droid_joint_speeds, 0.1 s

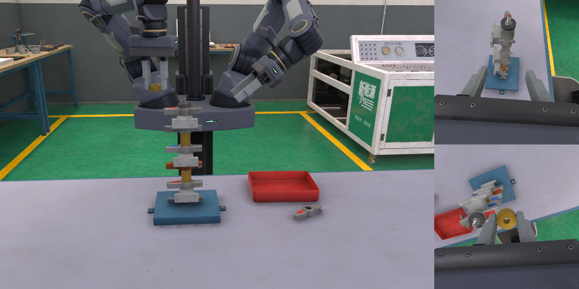R joints 1 51 46 56 -51 96 -131, 579 -98 366, -1 0 -100, -24 -97 0, 31. L joints 3 39 -2 74 33 72 75, 565 113 338, 2 -77 -64, -100 -3 0, 62. Torso joints 498. Base. Camera 1557 -2 548, -94 6 -33, 6 100 0

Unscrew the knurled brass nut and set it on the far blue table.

[0.23, -0.06, -0.13, 0.21, 0.06, -0.24, 0.53, 1.00, 0.00, 0.00, 0.00, 0.00, 0.00, 0.00, 0.00, 0.43, 0.000, 0.000, 0.000, 0.00]
